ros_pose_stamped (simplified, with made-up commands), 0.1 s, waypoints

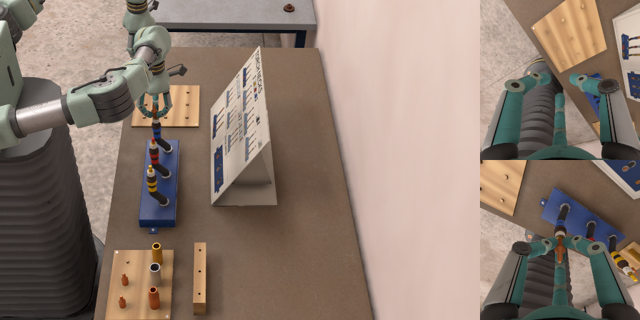R 465 103 200, -4 -2 -100, 1 -100 2, 11, tips 0 -13 145, 11 7 145, -13 8 146. L 413 329 245, 0 0 -100, 100 0 0, 35, tips 0 26 146, 22 -13 146, -22 -13 146. Base. Camera 627 -1221 1375, 5 69 -72, 100 -3 3
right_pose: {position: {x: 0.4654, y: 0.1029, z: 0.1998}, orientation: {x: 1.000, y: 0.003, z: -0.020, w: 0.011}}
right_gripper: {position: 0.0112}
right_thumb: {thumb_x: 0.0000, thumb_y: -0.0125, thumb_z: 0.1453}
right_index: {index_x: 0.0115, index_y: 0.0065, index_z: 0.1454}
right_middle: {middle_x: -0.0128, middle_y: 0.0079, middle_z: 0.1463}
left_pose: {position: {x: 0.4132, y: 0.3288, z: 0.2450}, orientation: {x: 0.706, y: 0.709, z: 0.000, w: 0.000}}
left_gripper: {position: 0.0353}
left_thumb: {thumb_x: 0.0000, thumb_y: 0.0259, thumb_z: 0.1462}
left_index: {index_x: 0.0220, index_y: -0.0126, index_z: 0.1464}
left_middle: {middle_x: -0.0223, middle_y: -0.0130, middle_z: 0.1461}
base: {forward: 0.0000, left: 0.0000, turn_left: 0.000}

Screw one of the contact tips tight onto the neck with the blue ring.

right_pose: {position: {x: 0.4656, y: 0.1013, z: 0.1974}, orientation: {x: 0.955, y: -0.295, z: -0.023, w: 0.005}}
right_gripper: {position: 0.0000}
right_thumb: {thumb_x: 0.0000, thumb_y: -0.0044, thumb_z: 0.1412}
right_index: {index_x: 0.0019, index_y: 0.0032, index_z: 0.1415}
right_middle: {middle_x: 0.0004, middle_y: -0.0008, middle_z: 0.1384}
left_pose: {position: {x: 0.4131, y: 0.3282, z: 0.2454}, orientation: {x: 0.706, y: 0.709, z: -0.004, w: 0.001}}
left_gripper: {position: 0.0348}
left_thumb: {thumb_x: 0.0000, thumb_y: 0.0253, thumb_z: 0.1462}
left_index: {index_x: 0.0217, index_y: -0.0120, index_z: 0.1458}
left_middle: {middle_x: -0.0227, middle_y: -0.0122, middle_z: 0.1460}
base: {forward: 0.0000, left: 0.0007, turn_left: 0.000}
